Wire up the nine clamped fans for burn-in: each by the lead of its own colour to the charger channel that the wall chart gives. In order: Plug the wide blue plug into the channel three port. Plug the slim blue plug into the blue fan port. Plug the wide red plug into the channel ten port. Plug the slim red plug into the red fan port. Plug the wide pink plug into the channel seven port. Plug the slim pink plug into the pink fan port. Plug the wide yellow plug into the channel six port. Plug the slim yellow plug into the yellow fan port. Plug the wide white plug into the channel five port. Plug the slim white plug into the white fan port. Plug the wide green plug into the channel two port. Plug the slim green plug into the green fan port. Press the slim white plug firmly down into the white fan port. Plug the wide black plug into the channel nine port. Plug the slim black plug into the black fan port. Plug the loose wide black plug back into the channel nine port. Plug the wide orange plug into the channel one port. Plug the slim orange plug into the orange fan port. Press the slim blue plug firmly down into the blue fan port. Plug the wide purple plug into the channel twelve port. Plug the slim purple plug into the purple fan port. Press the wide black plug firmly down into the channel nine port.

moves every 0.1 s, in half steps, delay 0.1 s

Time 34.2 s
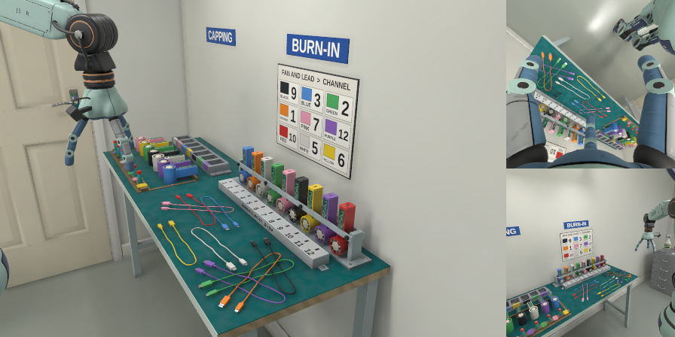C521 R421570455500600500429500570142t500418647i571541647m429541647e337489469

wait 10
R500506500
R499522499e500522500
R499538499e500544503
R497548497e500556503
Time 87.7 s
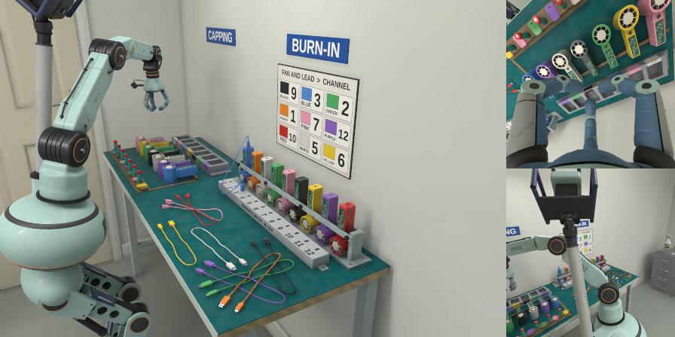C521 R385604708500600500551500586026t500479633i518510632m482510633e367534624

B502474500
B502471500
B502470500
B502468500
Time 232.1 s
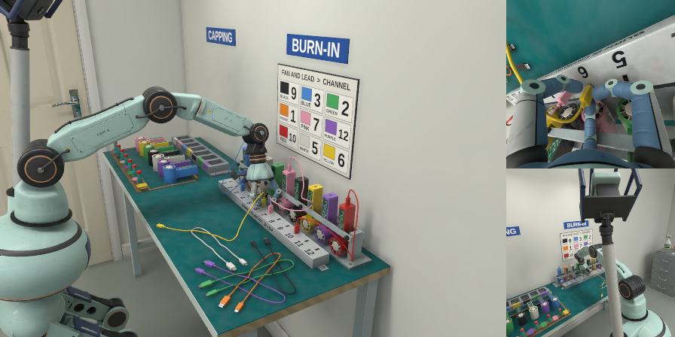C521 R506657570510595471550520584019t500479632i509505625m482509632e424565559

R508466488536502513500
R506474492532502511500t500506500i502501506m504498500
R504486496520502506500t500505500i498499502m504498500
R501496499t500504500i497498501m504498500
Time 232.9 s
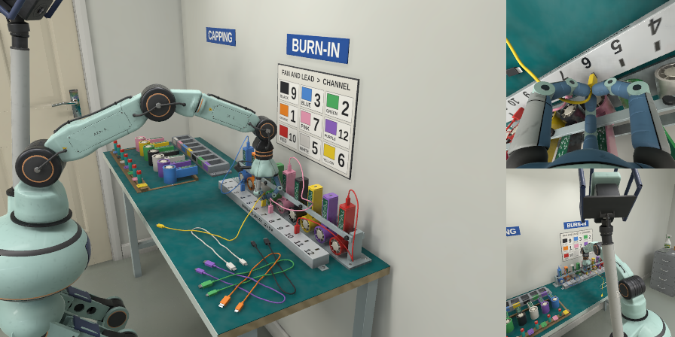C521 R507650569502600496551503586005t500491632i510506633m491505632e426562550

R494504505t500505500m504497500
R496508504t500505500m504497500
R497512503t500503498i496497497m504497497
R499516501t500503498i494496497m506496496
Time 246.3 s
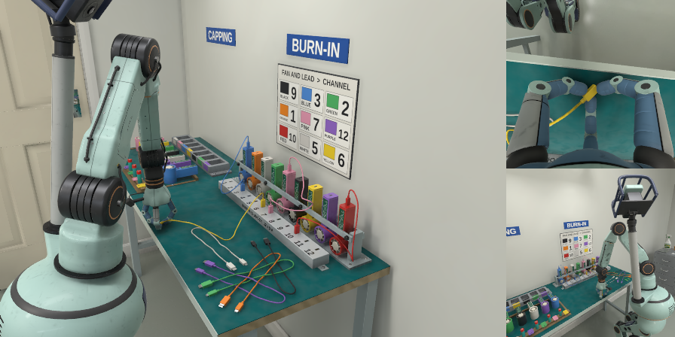C521 R418667551503600498491502600015t500486632i516509630m489507632e423525518

R500466500t500502499i498499500m503498498
R500464500
R500470500i498499499
R501482501m503497498
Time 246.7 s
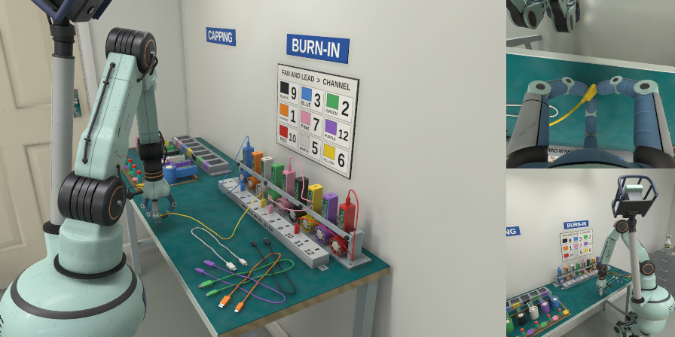C521 R419660551503600499491502600015t500486632i516509631m488507632e422521512

hold
hold
hold
R499480501i497498498
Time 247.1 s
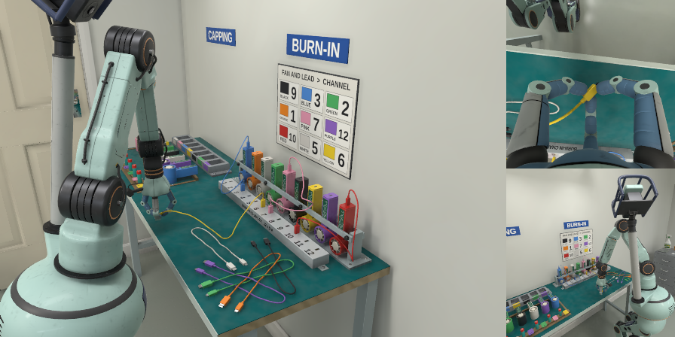C521 R419659551503600498491502600015t500486632i516509631m488507632e422520510

R500454500499502499500m504497498
R501430499499506496500
R506412497497508494500t500503498m504496497
R523400492496512493500t500504498i496498497m505496497
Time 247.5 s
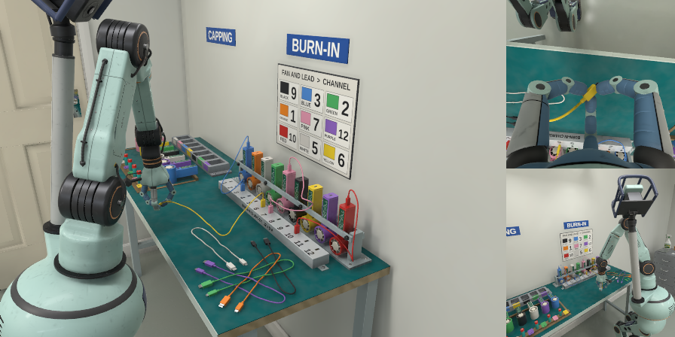C521 R419647551505600498494502600015t500485632i515509631m488507632e420516502

R546402485495514494500i495497496m505496496
R573416476495516491500m506496496
R595440467495518491500
R605460463495518488500
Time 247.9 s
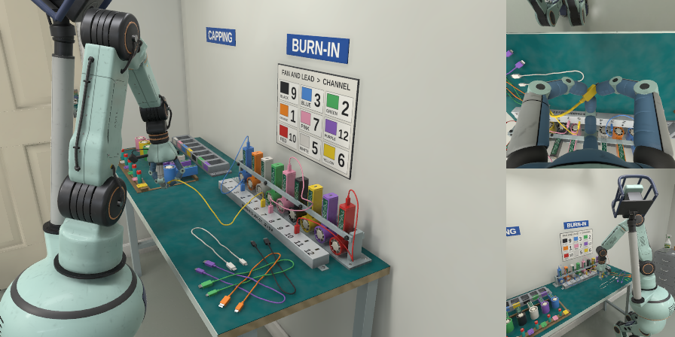C521 R431628546510599495505505600014t500486632i515509630m488506632e420510485

R613466461493518487500
R613470461493520487500
R615472460495520486500
R612472462496520484500
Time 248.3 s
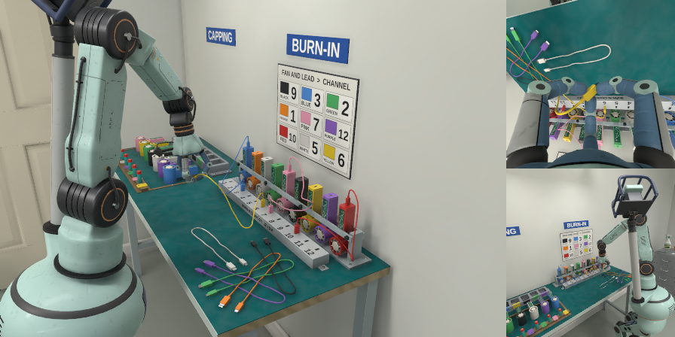C521 R455620538516598490519507598014t500485632i515509630m489506632e420509478

R613472461496520484500
R617474468496520484500
R618480478496520484500
R622486491496518484500
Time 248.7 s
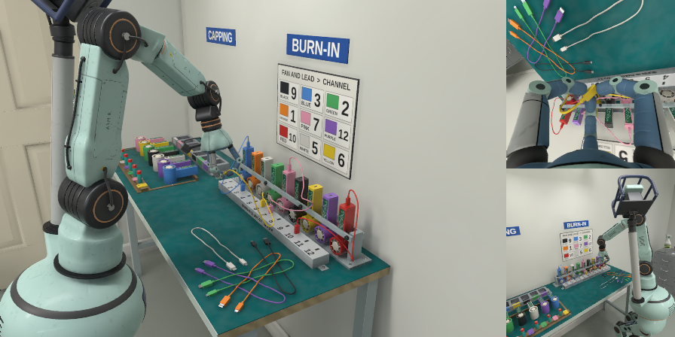C521 R479614530523596485534506594014t500485632i515509630m489506632e421509478

R623492504496518484500
R624496517498518486500
R622502524498516486500t500505497i495496496m505496497
R624504525498514486500
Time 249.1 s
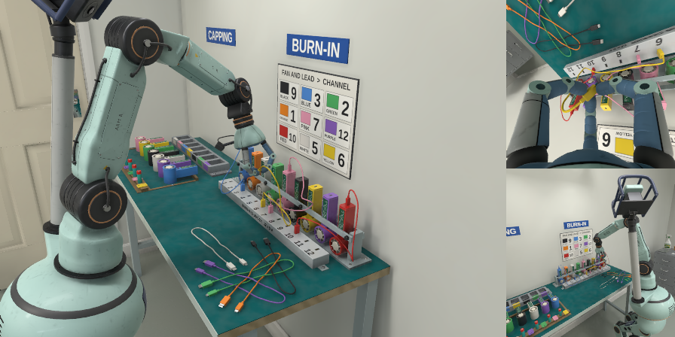C521 R506612531529593480547504588014t500485632i515509630m489506632e431513487

R622504526501512486500
R622508526500512489500
R616516526500510489500
R598532524
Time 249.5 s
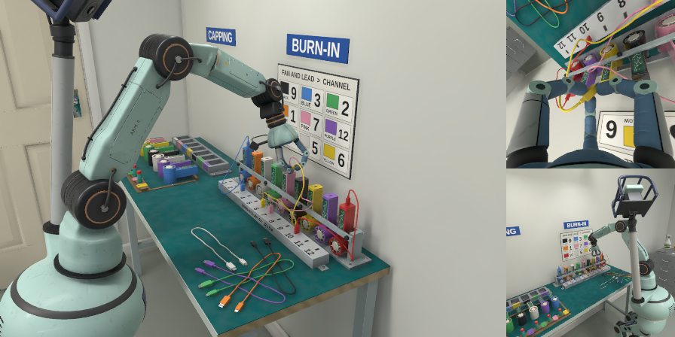C521 R531613537534591476556501583014t500486632i515509630m488506632e446523498

R576544520
R548548513
R527542508
R511526503t500504498i497496497m504496497
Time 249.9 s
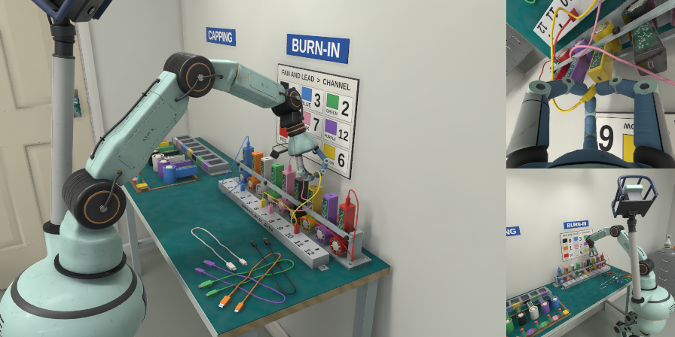C521 R545621540536590476557500582014t500486632i515509630m488506632e458535505

Rt500503499i498497498m503497499
hold
Rt500503498m503497498
hold
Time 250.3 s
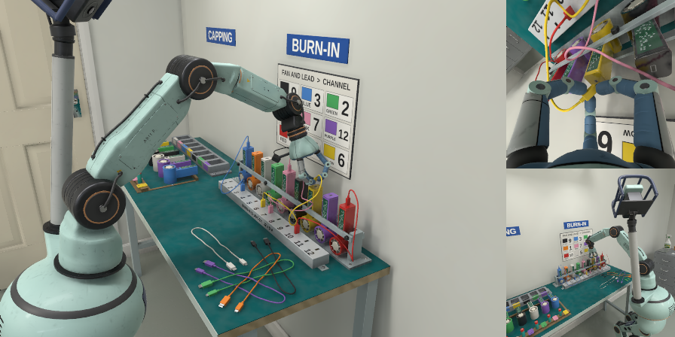C521 R546623541536590476557499582015t500485633i515508630m488506633e459536506

hold
hold
hold
hold
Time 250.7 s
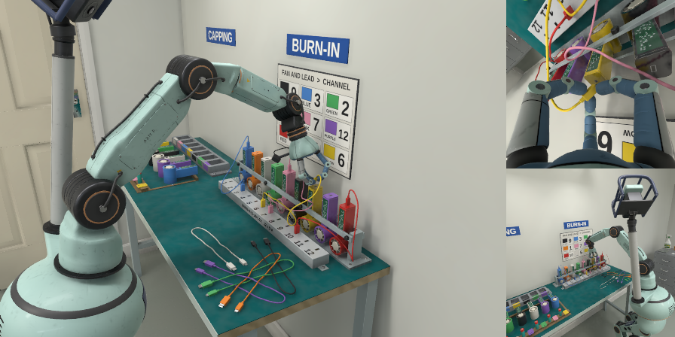C521 R546623541536590476557499582015t500485632i515508630m488506633e459536506

hold
R507506496503498503500
R513514493504498507500
R513514493
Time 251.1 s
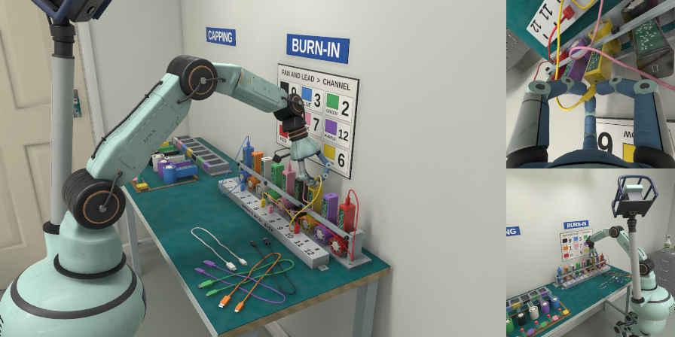C521 R547624540535591477556499583015t500485632i515508630m488506633e460537505

R509510498
R501504499498500504500
R496504498497498508500i499501500
R499502501495498515500
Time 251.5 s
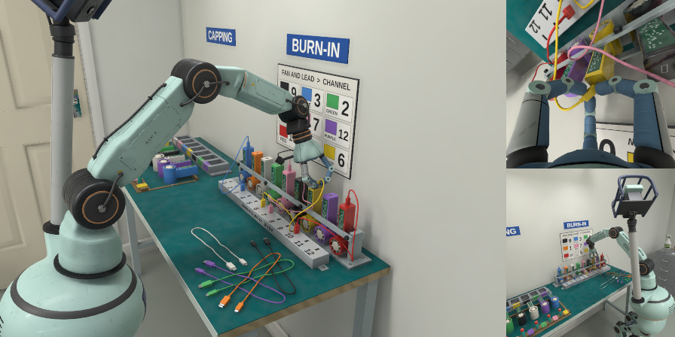C521 R548626539532592477556501583014t500485632i515508630m488506633e462539506

R500500506498500521500
R498498510502500523500t500504498i498498499m505497496
R497496511503498521500i497498499m506497496
R497496511505498517500
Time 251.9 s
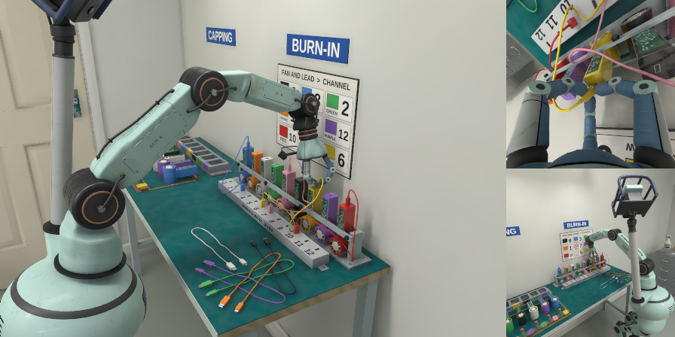C521 R547625540518596477554510583013t500486632i513508630m488506632e466544507

R497498511508500514500t500505497i498499499m507496496
R497498511509500510500t500505498
R497498508511500509500
R497500506
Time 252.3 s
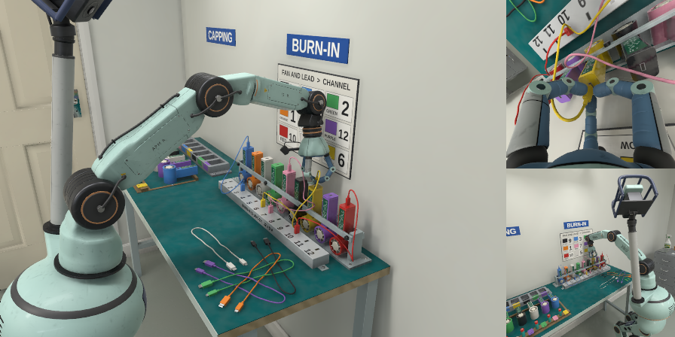C521 R547625543509598482553510584011t500486632i511506629m489507632e469548507

R498502504503500500500i500500501m505494497
Ri499500500m506493495
hold
Rm506494495
